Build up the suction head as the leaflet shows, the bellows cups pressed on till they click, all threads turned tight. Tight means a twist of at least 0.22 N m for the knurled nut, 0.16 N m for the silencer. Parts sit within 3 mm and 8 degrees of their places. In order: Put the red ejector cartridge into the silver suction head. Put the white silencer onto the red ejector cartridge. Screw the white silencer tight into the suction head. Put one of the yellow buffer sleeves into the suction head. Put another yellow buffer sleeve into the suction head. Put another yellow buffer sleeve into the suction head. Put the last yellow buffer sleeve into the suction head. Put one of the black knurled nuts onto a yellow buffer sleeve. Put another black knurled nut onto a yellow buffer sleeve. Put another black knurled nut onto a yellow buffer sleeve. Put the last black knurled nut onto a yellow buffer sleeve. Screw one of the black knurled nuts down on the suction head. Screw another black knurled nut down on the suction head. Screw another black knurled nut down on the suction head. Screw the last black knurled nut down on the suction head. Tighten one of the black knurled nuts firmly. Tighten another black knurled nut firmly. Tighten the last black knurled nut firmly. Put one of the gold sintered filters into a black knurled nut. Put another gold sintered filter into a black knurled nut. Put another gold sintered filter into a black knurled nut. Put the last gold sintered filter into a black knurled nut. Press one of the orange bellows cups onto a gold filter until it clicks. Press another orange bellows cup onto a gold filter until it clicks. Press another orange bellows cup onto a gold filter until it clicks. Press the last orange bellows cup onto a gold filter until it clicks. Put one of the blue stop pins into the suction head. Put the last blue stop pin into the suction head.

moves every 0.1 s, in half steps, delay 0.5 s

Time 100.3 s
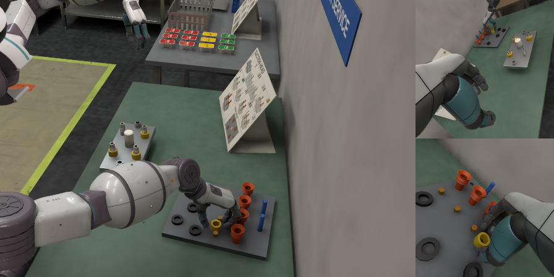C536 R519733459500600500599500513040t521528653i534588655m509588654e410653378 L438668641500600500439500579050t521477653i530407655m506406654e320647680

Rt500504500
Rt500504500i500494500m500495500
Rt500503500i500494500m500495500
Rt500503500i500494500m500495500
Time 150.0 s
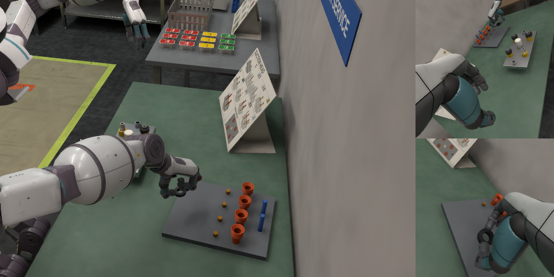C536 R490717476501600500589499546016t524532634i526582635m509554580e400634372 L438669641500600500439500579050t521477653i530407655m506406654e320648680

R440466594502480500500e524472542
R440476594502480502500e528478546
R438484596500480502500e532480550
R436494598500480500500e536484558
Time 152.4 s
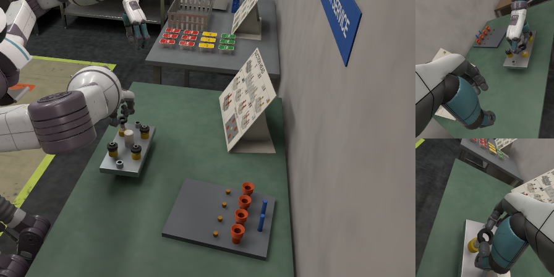C536 R434713560500600500546500589017t525532634i526583635m509555579e429624426 L438669641500600500439500579050t521477653i530407655m506406654e320648680

R500502498498500504500
R500502498498500504500
R500504498496500504500
R500504500
R500508500498500502500
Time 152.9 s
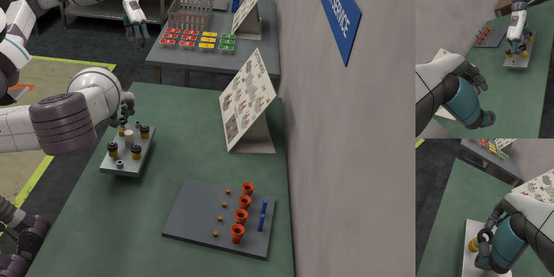C536 R434713560500600500546500589017t525532634i526583635m509555579e429623426 L438669641500600500439500579050t521477653i530407655m506406654e320648680

R500516500
R500520498
R500520500
R500518500
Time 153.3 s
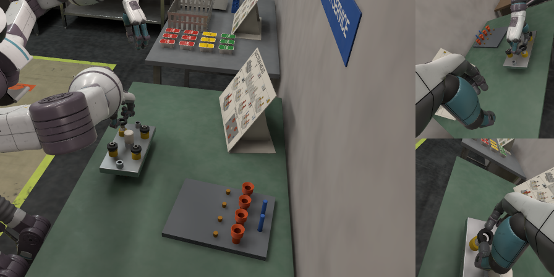C536 R434714559497600498546503589017t525532634i526583635m509555579e429623427 L438669641500600500439500579050t521477653i530407655m506406654e320648680

R500518500
R500512500
hold
hold
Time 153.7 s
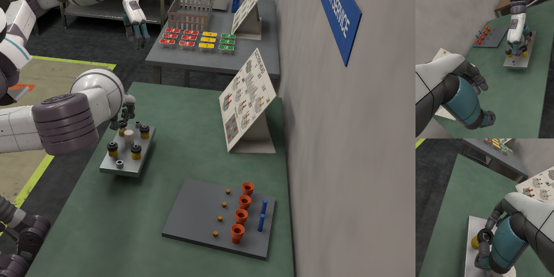C536 R434717559496600497546504589017t525532634i526583635m509555579e430625427 L438669641500600500439500579050t521477653i530407655m506406654e320648680

R500504500500516500500e500492508
R500504498500532500500
R500504498500542500500
R500504498500542500500
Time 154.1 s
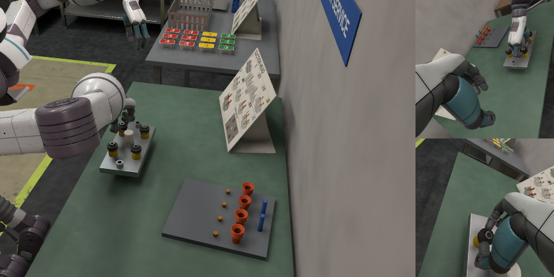C536 R434719559496600497546504589016t525532633i526583635m509555579e431627428 L438669641500600500439500579050t521477653i530407655m506406654e320648680

R500504498500542498500e506500526
R500504498500542498500
R500504498500544498500e504490536
R500504498498544500500
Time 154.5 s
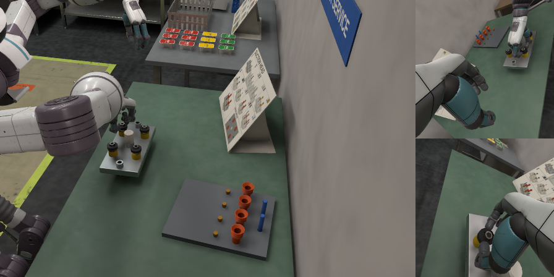C536 R434719559496600498555504584016t525532633i526582635m509555579e431626429 L438668641500600500439500579050t521477653i530407655m506406654e320648680

R500504498498542500500
R500504498498540500500
R500504498500526498500
hold
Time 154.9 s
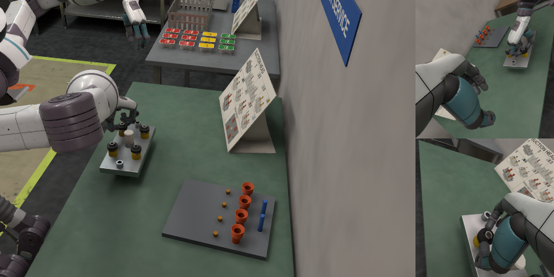C536 R433719559496600500576504564016t525532633i526582635m509555579e432627433 L438669641500600500439500579050t521477653i530407655m506406654e320648680

Rt502506497i500495499m500501500
hold
hold
Rt500503499i500497499
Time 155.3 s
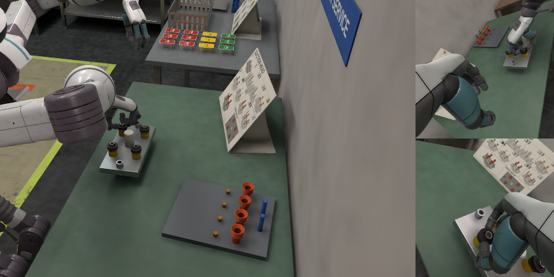C536 R433719559495600501593504537016t525532633i526582635m509555579e433625441 L438669641500600500439500579050t521477653i530407655m506406654e320648680

R502502500t499500500i500499500m500499500
Rt499499500i501500500
Rt499499500
Rt499498500i500501500
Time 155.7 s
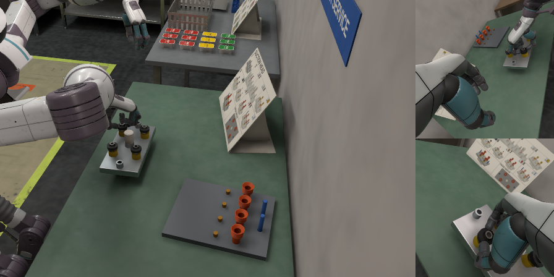C536 R433720559496600501593504536017t526532633i526583635m509556579e433625441 L438669641500600500439500579050t521477653i530407655m506406654e320648680

R500500500t500498500i500501500
R500488500t500494501i499506500m500500501
R498470500t499492500i498509499m500499507e492478496
R494446496t499495500i498508500m500498509e484460490
R482430492498502502500i499503500m500500510e480450486
R458428482496502510500t500501500m500501507e478454482
R434436472492504520500m500501505e478458480
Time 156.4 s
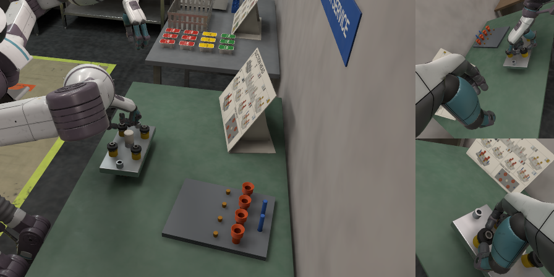C536 R433719559496600501593504536020t525529633i526585635m509555579e433625441 L438669641500600500439500579050t521477653i530407655m506406654e320648680

R420444464490506524500e478460480
R418450462488506524500m500500502
R426462466490504520500
R440478472492502518500
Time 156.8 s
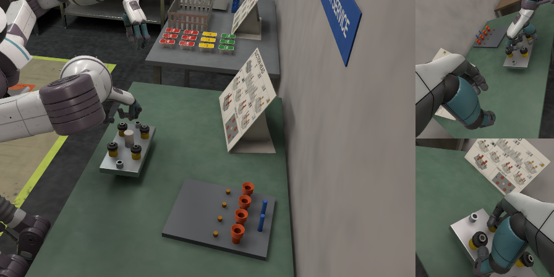C536 R431708558495600500594505535030t524523633i524593635m509554589e429616439 L438669641500600500439500579050t521477653i530407655m506406654e320648680

R462504482494502512500
R482520492
R496522498
hold
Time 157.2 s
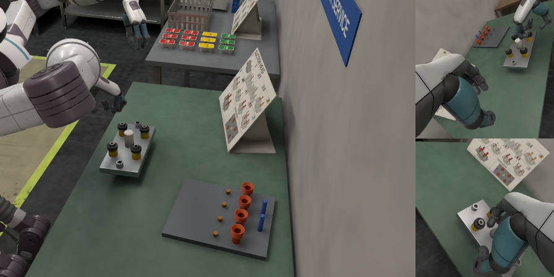C536 R417698551482598495593518531029t524524634i524592635m509554592e426611435 L438669641500600500439500579050t521477653i530407655m506406654e320648680

hold
hold
hold
hold
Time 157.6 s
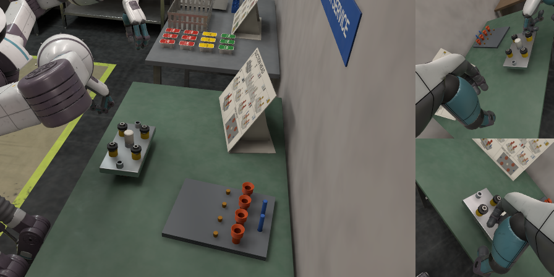C536 R408697547475596492592527529029t524524634i524592635m509554593e426610434 L438668641500600500439500579050t521477653i530407655m506406654e320648680

R500500500t516509503i500509503m500500507
Rt546531501i501535510m498514538
Rt560556487i506565499m496567561
Rt548574468i509567487m498620536
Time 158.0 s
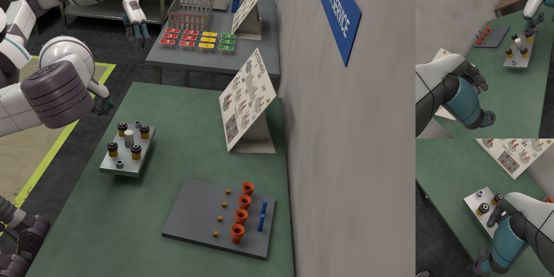C536 R408698547474596492592527529029t524524634i524592635m509554593e426611434 L438669641500600500439500579050t521477653i530407655m506406654e320648680

Rt510577456i510549476m500621495
Rt489555464i509523483
Rt489526480i505506495m501515490
Rt491505500i503495505m500489508
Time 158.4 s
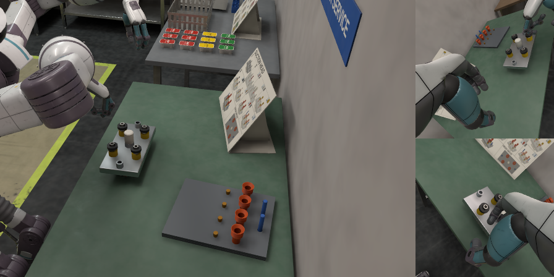C536 R408698547474596492592527529027t566549636i525626645m506568632e426611434 L438669641500600500439500579050t521477653i530407655m506406654e320648680

Rt494491513i503486512m500432527
Rt484482522i503473520m501382493
Rt474475521i502470520m501384445
Rt474480514m500431426
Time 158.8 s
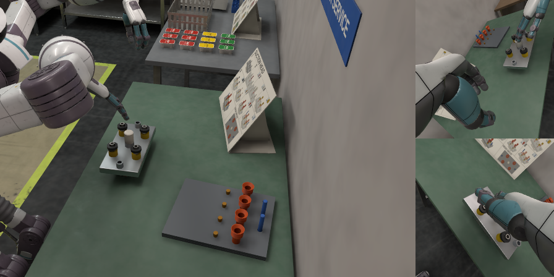C536 R408698547474596492592527529036t581624592i536675622m506686630e426611434 L438669641500600500439500579050t521477653i530407655m506406654e320648680

Rt480487507
Rt492494502i500494503
Rt497496500m500500494
R500502500t500498500
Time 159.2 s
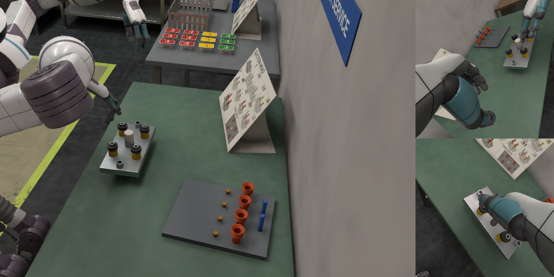C536 R408698547474596492592527529000t569614608i540655638m508589649e426611434 L438669641500600500439500579050t521477653i530407655m506406654e320648680

R500514500t500499500e502502502
R500528500t499500500e506510506
R500544500e512520510
R502554500e514524512
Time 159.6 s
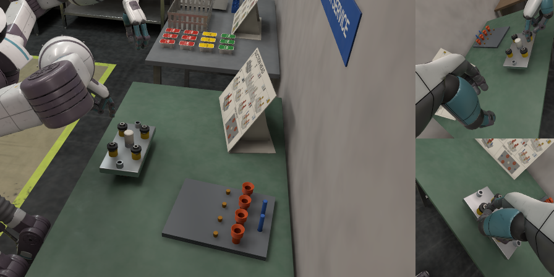C536 R408698547474596492592527529000t545598617i540637649m507549582e426611434 L438669641500600500439500579050t521477653i530407655m506406654e320648680

R500550500
R500538500
R500518500500498500500
hold
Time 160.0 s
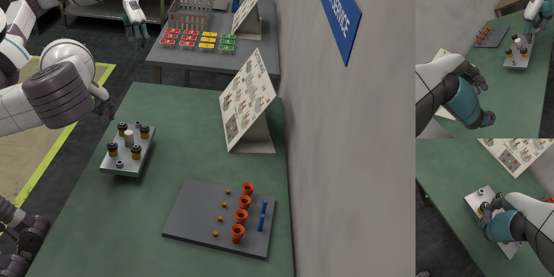C536 R408703547474596492592527529000t544596617i540636650m507550580e427613435 L438669641500600500439500579050t521477653i530407655m506406654e320648680

R500500500500500500500
hold
hold
R514500504
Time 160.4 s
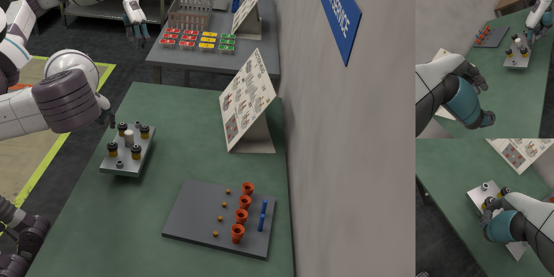C536 R408711547474596491592528529000t544596617i540636650m507550580e429617437 L438669641500600500439500579050t521477653i530407655m506406654e320648680

R528500510
R528500518
R518500524
R516500528
R520500526i502507498
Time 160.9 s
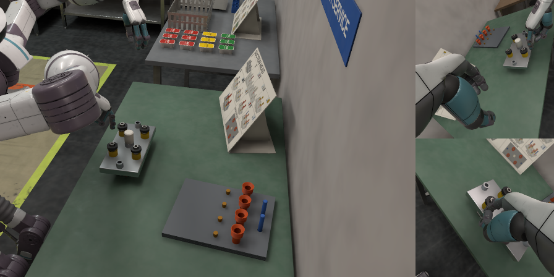C536 R408711547474596491592528529000t544596617i540636650m507550580e429617437 L438669641500600500439500579050t521477653i530407655m506406654e320648680

R526500520i502512496
R530502510i501514495e500500504
R534502500i500515495e498496494
R532500490i498513495
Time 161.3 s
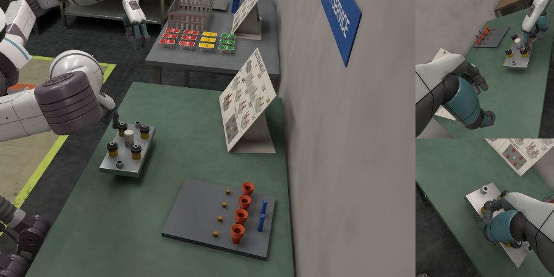C536 R412711550474596491592528529000t544596617i538628652m507550580e430618439 L438668641500600500439500579050t521477653i530407655m506406654e320648680

R528498482i497509497
R520500476i496504499
R510500474i495502499
R502500474i496501500
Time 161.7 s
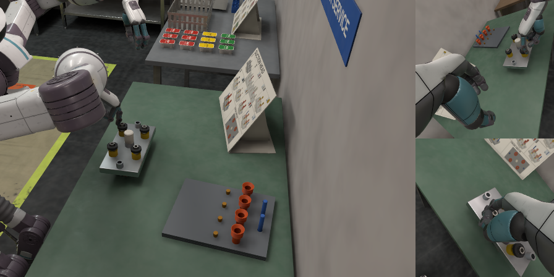C536 R415711554473596491591528530000t544596617i542629652m507550580e431619442 L437669641500600500439500579050t521477653i530407655m506406654e320648680

R494500476i498496502
R486502478i499496502
R480502482i500492503
R476500490i501491503
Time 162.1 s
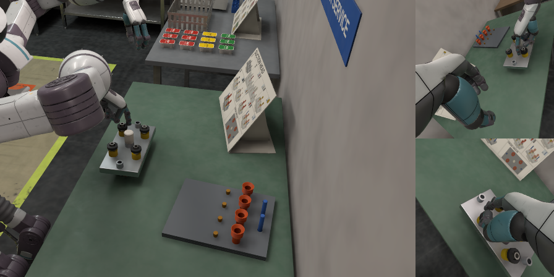C536 R421711552474596491591528530000t544596617i542645646m507550580e431619438 L438669641500600500439500579050t521477653i530407655m506406654e320648680

R472500500
R470500508
R470500518i503493503e502492522
R476500526i505493503e504496528
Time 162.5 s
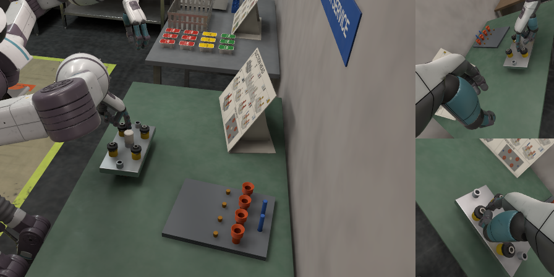C536 R420711547474596492592527529000t544596617i538645646m507550580e430620433 L438669641500600500439500579050t521477653i530407655m506406654e320648680

R484502534i508493503e506498530
R492502538i511495502
R504504536i512501500
R516502530i510506498
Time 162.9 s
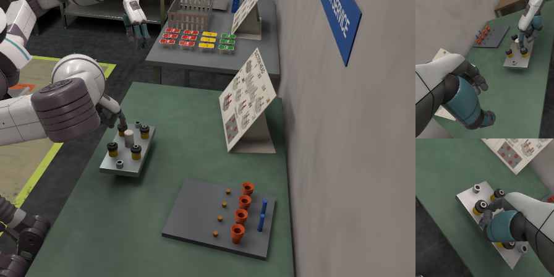C536 R416712545474596492592527527000t544596617i534641647m507550580e429619433 L438669640500600500439500579050t521477653i530407655m506406654e320648680

R524502520i508509497
R528500510i505512496
R530500502i501507498
R528500494i499508497
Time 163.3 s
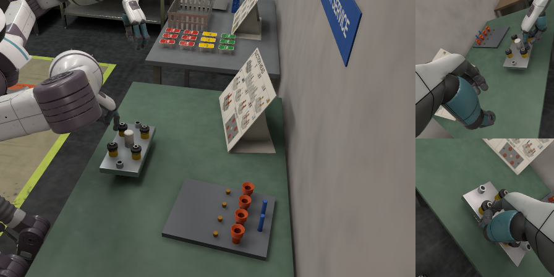C536 R412712549474596492592527527000t544596617i535626653m507550580e430617440 L437668640500600500439500579050t521477653i530407655m506406654e320648680

R526500486i497507498
R522500478i495507498
R512500474i493503500e494496474
R504502472i493500501e494496474
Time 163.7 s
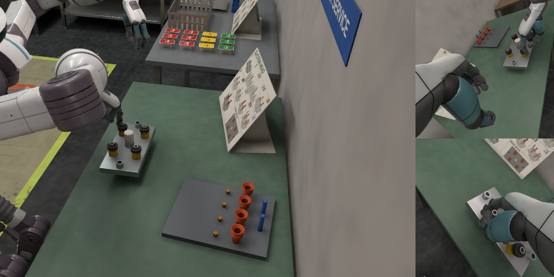C536 R416712554474596491591528530000t544596617i547631651m507550580e431620442 L438669641500600500439500579050t521477653i530407655m506406654e320648680

R494502474i496498501e494494478
R486500476i495496502
R478500482i496494503
R474500488i497493503
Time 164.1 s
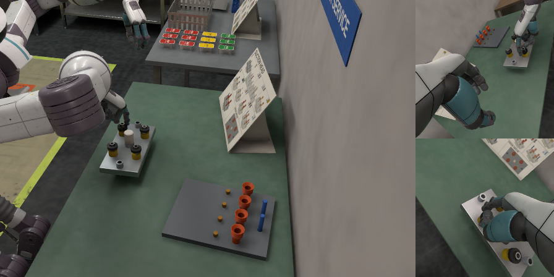C536 R420712552474596491591528530000t544596617i548640648m507550580e431621438 L438669641500600500439500579050t521477653i530407655m506406654e320648680

R470500498i499492504
R470500506i501490504
R470500518i501489504
R474502526i506487505
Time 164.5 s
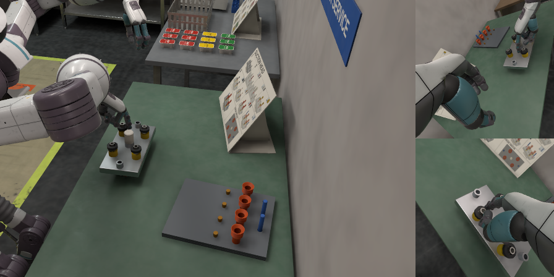C536 R420712547474596492592527529000t544596617i542647645m507550580e430620433 L438669641500600500439500579050t521477653i530407655m506406654e320648680

R482502532i509488504
R492502536i512491503e506502528
R504502536i511498501e506504522
R516502528i506498500e504504516
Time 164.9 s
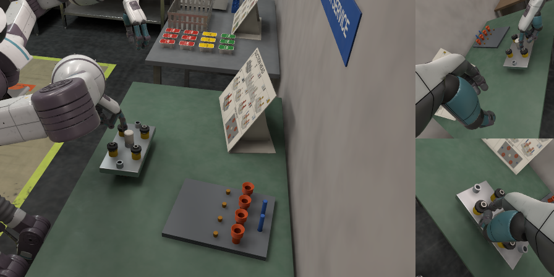C536 R416712545474596492592527527000t544596617i533645646m507550580e429619433 L438669640500600500439500579050t521477653i530407655m506406654e320648680

R522502520i503500500e504506510
R526500512i502504499e504506500
R528500504i502507498e502506494
R530500494i500510498e500504486
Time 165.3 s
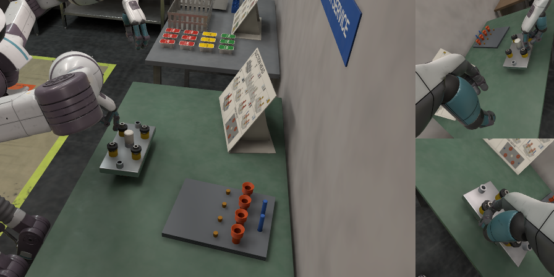C536 R412712549474596492592527527000t544596617i537625653m507550580e430618439 L437668641500600500439500579050t521477653i530407655m506406654e320648680

R528500486i498512497
R526500478i495513497
R520502470i493515495
R510502464i490511497
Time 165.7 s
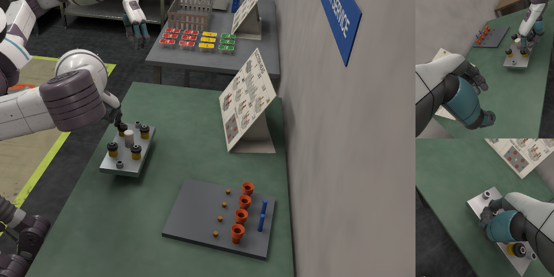C536 R415713554474596491591528529000t544596617i543619654m507550580e431619442 L438668641500600500439500579050t521477653i530407655m506406654e320648681

R496500466i491504499
R486500474i493502499
R478500484i495497501
R476502492i498497501
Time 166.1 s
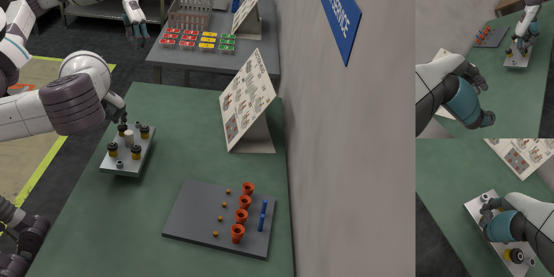C536 R420713553474596491591528532000t544596617i550633650m507550580e431620439 L437669642500600500439500579050t521477653i530407655m506406654e320648681

R474502498i499496502e498492506
R472500504i500493503e498488512
R472500514i503492504
R476500524i506490505
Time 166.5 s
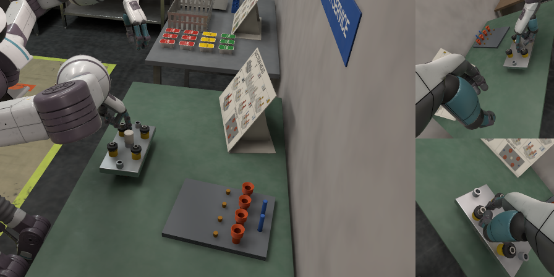C536 R420713546474596492592527530000t544596617i539646645m507550580e430620433 L438669640500600500439500579050t521477653i530407655m506406654e320648680

R484502532i509491505
R490502536i512490504
R498502538i515489504
R506504540i518490504
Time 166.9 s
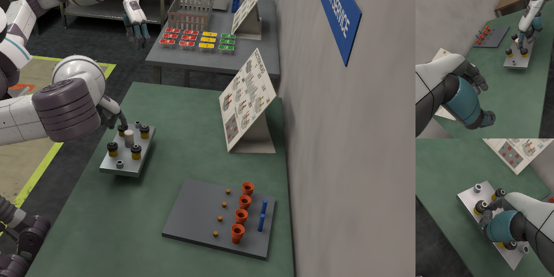C536 R416713545474596492592527528000t544596617i533648644m507550580e429619434 L438669641500600500439500579050t521477653i530407655m506406654e320648680

R512504538i521495502
R522506532i518500500
R532504512i511512497
R534502496i508511497
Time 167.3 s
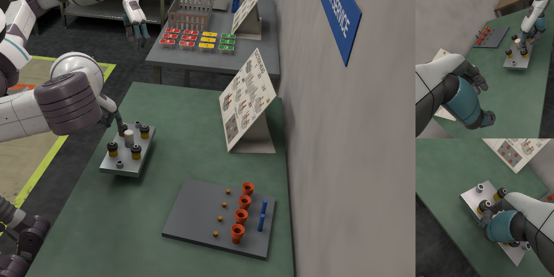C536 R414713548475596492594526524000t544596617i524636649m507550580e430618440 L438668640500600500439500579050t521477653i530407655m506406654e320648680

R528500484i504510497e498502476
R522500478i500510497e496500474
R514500476i496508498e494496472
R508500472i493506499
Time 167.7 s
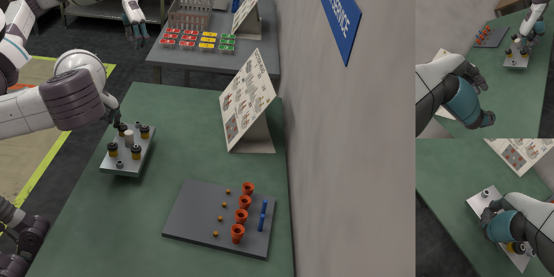C536 R415713554474596491592527527000t544596617i543620654m507550580e431619443 L437669641500600500439500579050t521477653i530407655m506406654e320648681

R498500470i491503500
R490500470i490498502
R480500476i491495503
R476500484i492492504
